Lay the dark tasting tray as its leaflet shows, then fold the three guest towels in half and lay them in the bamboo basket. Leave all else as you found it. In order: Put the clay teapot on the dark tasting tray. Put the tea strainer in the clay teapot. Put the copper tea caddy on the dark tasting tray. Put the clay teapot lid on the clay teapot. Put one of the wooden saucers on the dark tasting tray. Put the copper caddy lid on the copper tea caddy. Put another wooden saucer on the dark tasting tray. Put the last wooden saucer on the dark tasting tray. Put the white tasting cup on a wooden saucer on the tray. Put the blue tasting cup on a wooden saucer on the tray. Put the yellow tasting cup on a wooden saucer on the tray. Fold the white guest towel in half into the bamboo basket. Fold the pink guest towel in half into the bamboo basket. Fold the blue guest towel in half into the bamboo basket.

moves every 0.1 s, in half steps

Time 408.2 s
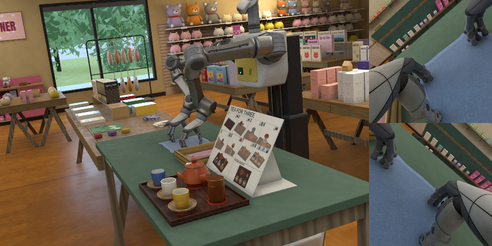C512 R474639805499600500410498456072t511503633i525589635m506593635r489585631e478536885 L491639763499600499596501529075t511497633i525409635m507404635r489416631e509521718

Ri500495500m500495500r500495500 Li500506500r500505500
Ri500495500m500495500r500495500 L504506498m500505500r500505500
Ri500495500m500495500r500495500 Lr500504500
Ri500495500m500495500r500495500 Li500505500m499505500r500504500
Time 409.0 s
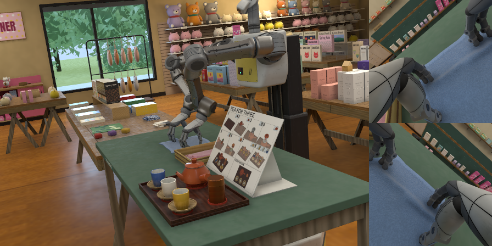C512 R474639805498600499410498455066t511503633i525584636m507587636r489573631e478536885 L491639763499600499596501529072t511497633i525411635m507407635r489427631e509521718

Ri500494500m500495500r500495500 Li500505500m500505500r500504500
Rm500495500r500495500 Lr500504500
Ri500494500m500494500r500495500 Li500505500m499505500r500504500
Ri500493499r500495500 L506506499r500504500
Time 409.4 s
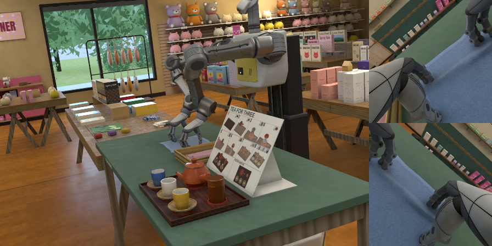C512 R474639805498600499410498456063t511504633i525582636m507585636r489567631e478536885 L491639763499600499596502529071t511497633i525412635m507408635r489432631e509521718

Ri499493499m500494499r500495500 Lr500504500
Ri499493499m500494499r500495500 Li500501500m500501500r500504500
Ri499494500m500494500r500495500 Lt501483500i499508499m500504499r500482500
Rm500495500r500495500 L504504498t502467497i499517498m500509499
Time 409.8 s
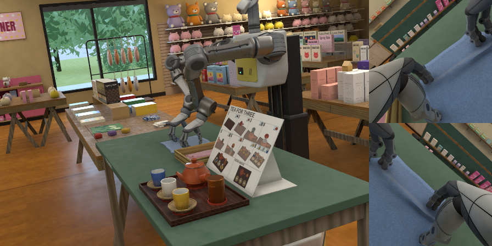C512 R474639805498600499410498455059t511504633i525578636m507580636r489560631e478536885 L492639763499600499596501529067t511494634i525413635m507409635r489426631e509521718

Ri500494500m500495500r500495500 Lt504453492i498525495m499514498r500484500
Ri500492499m500494499r500495500 Lt504457490i498525495m499515498r500499500
Ri500497499m500494499r500495500 L504504498t502470489i498522494m499516497r500506500
Rm500494499r500495500 Lt500484494i499518495m500515498r500510500
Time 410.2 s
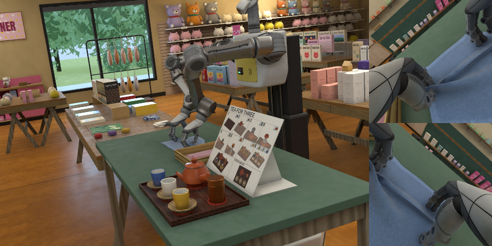C512 R474639805498600499410498456056t511504633i526576636m507576635r489554632e478536885 L491639763499600499596501529007t519453627i524433633m506427632r489421631e509521718

R507502501 L506504499t499487495i499518495m500512499r500511500
Rm499495500 Lt500485494i498520494m500510499r500511500
Ri499499500m499495501 Lt500483492i498521493m500511498r500511500
R503504501 Lt501482491i498522492m500511497r500508500
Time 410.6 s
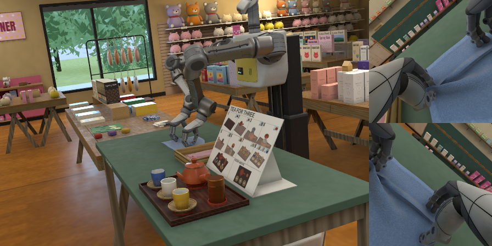C512 R474639805498600499411498455053t511505633i525576636m506572636r489552632e478536885 L491639763498600499596502529003t518454629i524435634m506433634r489434632e509521718

Rm500494500 Lt501480491i498523492m500511497r500507500
Rt501504501i500499500m500498499r500504500 L507504501t501479490i497523491m499511496
Rt501519500i499491498m500494498r500515500 Lt502478490i496523491m499512496r500504500
Rt503535496i498483495m500490495 Lt502476489i495523491m499513496r500504500
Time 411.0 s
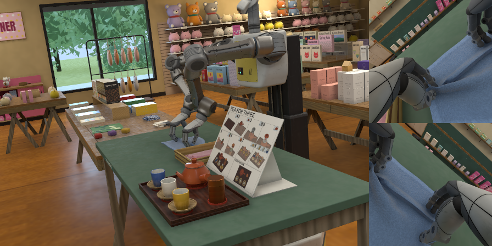C512 R475639805498600499411498455046t512509634i525573635m506570635r489560631e478536885 L491639763498600499596502529000t518454629i528439635m506436634r489440632e509521718

Rt504547490i498476492m500486494r500510500 Lt502476489r500504500
Rt504544488i498478493m499485495r500499500 Lt502475488i495524490m500512496r500504499
Rt502528490i499485496m499487498r500494500 L505506496t502474487i499526489
R501500497t501523491i498485496m499487498r500490500 Lt503473486m500511495r500502500
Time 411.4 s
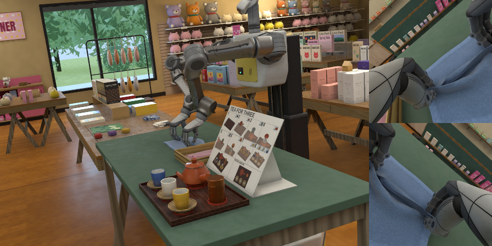C512 R475639806499600500410499456005t516536631i524556632m506558633r489562632e478537885 L491638763498600499596502529000t518454630i524439636m506439635r489444631e509521718

Rt502525490i498484495m500486497r500490500 L506506498t503473486i498527488m500512495r500502500
R504504500t503529488i497482494m500485496r500491500 L505504502t503472486r500503500
R504504500t503531487i496482493m499484495 Lt503472485
Rt504533485i494482492m498484494 Lt503471485i494527488m500513494
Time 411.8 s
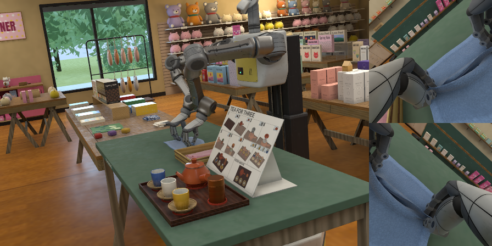C512 R474639805498600500410498456003t516533633i524552633m509553635r489552632e478536885 L491638763498600499596502529000t518454631i525440636m506439635r489447631e509521718

R506504499t504536484i495480491 Lt503471485r500501500
Rt504537484i495480491 Lt503471485
R505504502t505538484i495480491 Lt503469484i494527487m499514494r500502500
Rt505539483i495480490 L506504504t504469484
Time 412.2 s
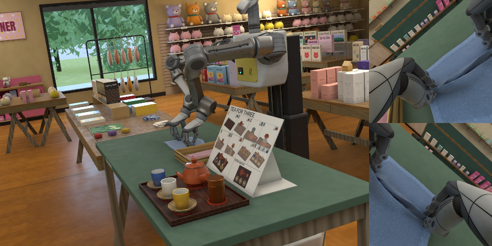C512 R474639805498600499410498456003t516532634i524549634m507553636r489551632e478536885 L491638762498600499596502529000t518455631i525441637m506440636r489448631e509520718

Rt505540482i494480489 Lt504469484
R506504504t505541481 Lt504469483i494528487
Rt505541481 Lt504469483m500515493
Rt505541481 Lt504468483
Rt505541481 Lt504468483i493528487
Rt505541481 Lt504467483i493529487
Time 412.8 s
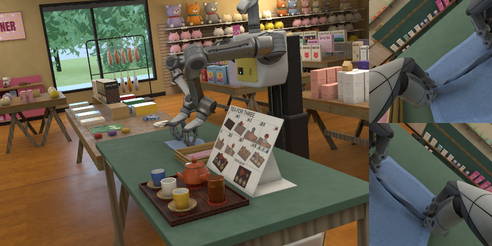C512 R474639805498600499410498456003t516532634i525549634m507553636r489551632e478536885 L491638762498600499596502529000t518455632i526441637m507440636r489449631e509520718

Rt505541481 L503504503502502499500t504467482
Rt505541481 Lt504466482m498515492
Rt505541481 Lt504465482m498515492
Rt505541481 Lt504465482
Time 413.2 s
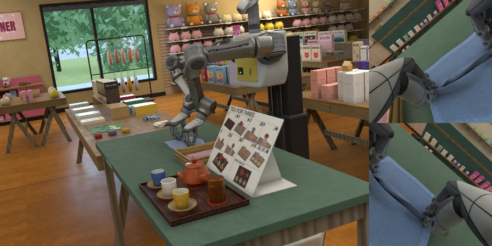C512 R474639805498600499410498456002t516532634i525549634m507553636r489551632e478536885 L491638763498600500596502529000t518456633i526442637m505441636r489449631e509520718

Rt505541481 L505506502t504465482
Rt505541481 Lt504465481
Rt505541481 Lt504465481
Rt505541481 L504504500t504465481
Rt505541481 Lt504465481
Rt505541481 Lt504465481
Rt505541481 Lt504465481
Rt505541481 Lt504465481
Rt505541481 Lt504465481
R507500501t504538485i495485492m499489494r500503500 L504502500t504469484i493524489m501511494r500497501
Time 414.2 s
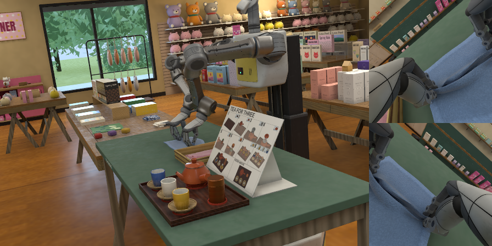C512 R474639805498600499410498456002t516532634i525549634m507553636r489551632e478536885 L491638763498600500596502528000t518456633i526442637m505441636r489449631e509520718

R508496503t501519494i499504500m500506499r499513501 L503500501t500491495i498505497m502496498r500490501
R508494503t498492500i502529503m499522500r500530501 L503498501499500498500t496519501i500479501m502479500r499471502
Rt496478500i502533501m498532499r500533501 Lt495532502i499475499m501474500r500470500
Rt495472501i500529499m498527499r500521499 Lt494536502i499471498m500477500r500479499
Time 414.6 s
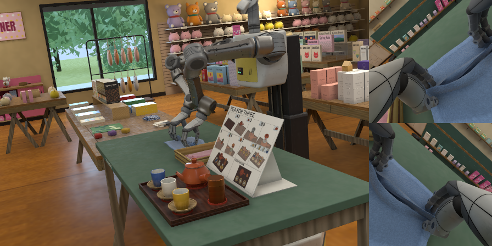C512 R475638806499600499410499456041t514522634i526578636m507579636r489583633e479536886 L491638763499600499596501528039t514477634i526422637m507420636r489420633e509520718

R501498497t497483500i498518498m499516499r500511498 Lt497519500i498481497m500486499r500490498
Rt499496500i499508500 Lt499505500i499492499m500494500r500493499
Ri500502500 Lt500499500i499499500m500498500
hold
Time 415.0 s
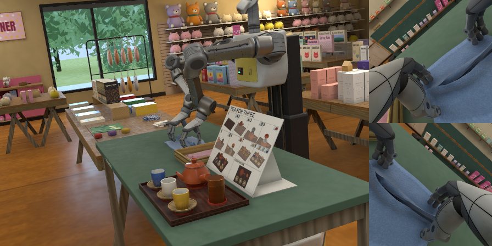C512 R475638806499600500410499456060t512512634i525589635m506589635r489589631e479536885 L491638763499600499596501528061t512488634i524410635m507411635r489411631e509520718

Rr500501500 Lt500499500
R502492499 L502492499499500503500i500501500
R502480499 L500480500
R498466496501500502500 L497468499
R491456495500500504500 L491458495499500503500
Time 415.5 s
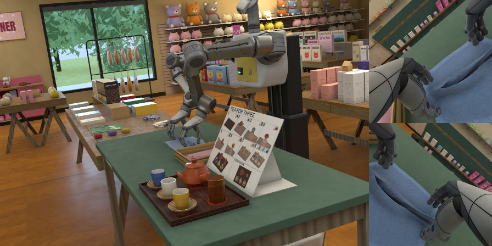C512 R474634805498600500410498456060t512513634i525588635m506589635r488590631e479533886 L491634763498600499596502528060t512487634i524411635m507411635r489411631e509517718

R478460490498500505500e496470502 L478460490498500505500
R464478483498500505500e492480491 L464478483497500508500
R454492478499500507500e490494482 L452492479497500508500
R449496476497500508500e492498486 L447498479499500507500
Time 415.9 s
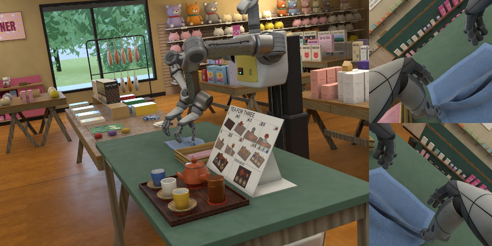C512 R467629802494600498411494456060t512513634i525588635m506589635r488590631e477529885 L483629760494600497596507528060t512487634i524411635m507411635r489411631e509512716

R449498478497500508500e491498484 L449498478497500508500
R450498480497500508500e492500486 L451498477497500508500
R457506481497500508500e492510482 L457506481499500507500
R470526485498500505500 L470526487e501544478
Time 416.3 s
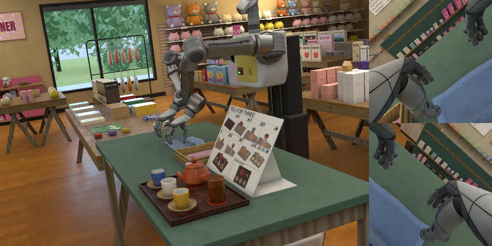C512 R455629798489599496411489456060t512513634i525588635m506589635r488590631e476529882 L472629756489599495595512528060t512487634i524411635m507411635r489411631e509512715

R481536491 L483538490499500503500e504558474
R491534495 L492534492e503546486
R499522498 L498522496
L503510501
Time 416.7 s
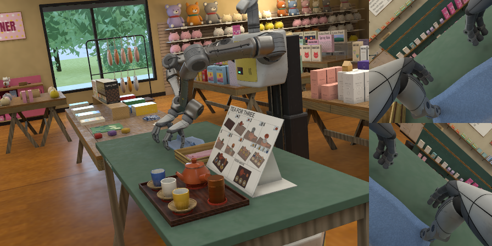C512 R452636797488599496411488456060t512513634i525588635m506589635r488590631e475534879 L469636754488599495595513528060t512487634i524411635m507411635r489411631e510521712

hold
R502498499
hold
hold
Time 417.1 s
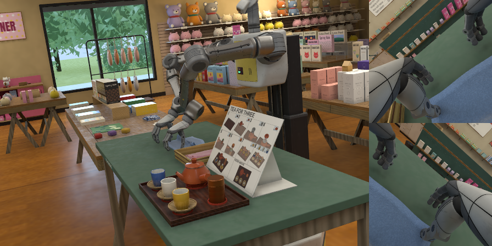C512 R452637797488599496411487456060t512513634i525588635m506589635r488590631e475535879 L469637754488599495595513528060t512487634i524411635m507411635r489411631e510522712

R504500498 L502500499
L502502499
R502500499
R502500499 L503502497
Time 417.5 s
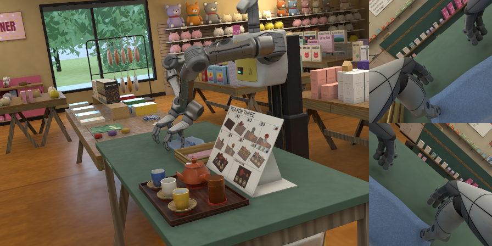C512 R452637797488599496411487456060t512513634i525588635m506589635r488590631e475535879 L469637754488599495595513528060t512487634i524411635m507411635r489411631e510522712

R502500499
R502500499 L502502499
R502502499
hold
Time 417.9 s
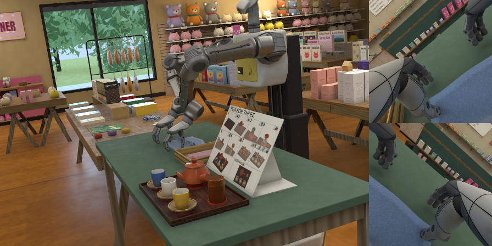C512 R452637797488599496411487456060t512513634i525588635m506589635r488590631e475536879 L469637754488599495595513528060t512488634i524411635m507411635r489411631e510522712

hold
hold
R496500495 L496502495
R489500494 L491500493
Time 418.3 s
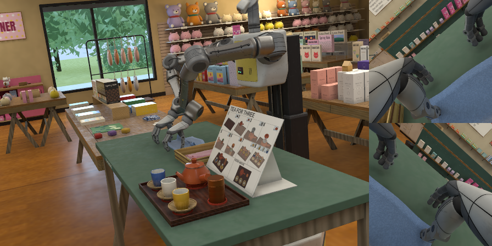C512 R452638796488599496411488456062t512510634i525588635m506589635r488590631e475536878 L468637754488599495595512528062t512490634i524411635m507411635r489411631e510522712

R486500493 L485500491
R483500492t501503499 L483502490t501496499
R483500492t501505499 L485500491
R483500492t501506500 L485500491t501493499
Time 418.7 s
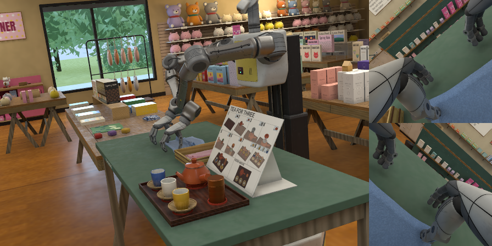C512 R448638795489599496411488456062t512511633i525588635m506589635r488590631e475535877 L465637753489599495595512528062t512489633i524411635m507411635r489411631e510522711

R486498493 L486500493t501494500
R486498493t501505500 L486498493
R486498493499500503500t501505500 L486498493
R486500493 L486500493
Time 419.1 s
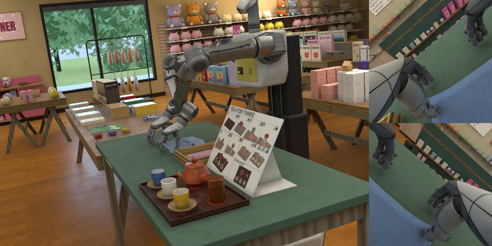C512 R445638794488599496411487456059t513513634i525588635m506589635r488590631e474535876 L461637751488599495595513528059t513486633i524411635m507411635r489411631e510522711

R488500492 L486502493t500498501
R485498491 L486502493
R483500492 L485502491
R483498492 L483502490t501494500
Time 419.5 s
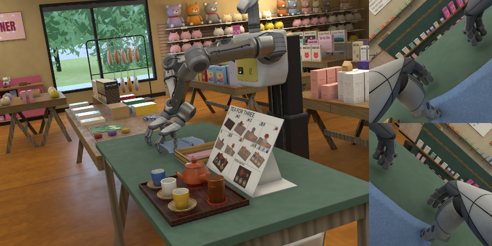C512 R441638792488599496411487456059t512513634i525588635m506589635r488590631e474536875 L458637750489599495595512528064t512491634i524411635m507411635r489411631e510522711

R486498493 L483502490t501492500
R486500493t500502501 L485502489t501491500
R486500493 L485500489t502490500
R486500493 L485500491t502491500
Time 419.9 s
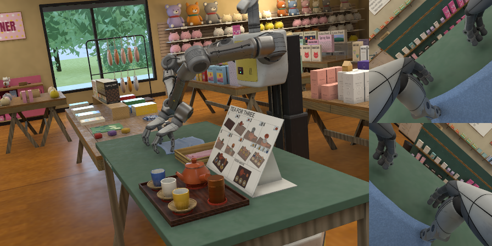C512 R438638791488599496411487456062t512511634i525588635m506589635r488590631e473536873 L454637749489599495595512528060t512487634i524411635m507411635r489411631e510522710

R484500494 L483500492t501491499
R483500492 L486500493
R485500491t501506499 L486500493
R486500493 L486500493t500498500
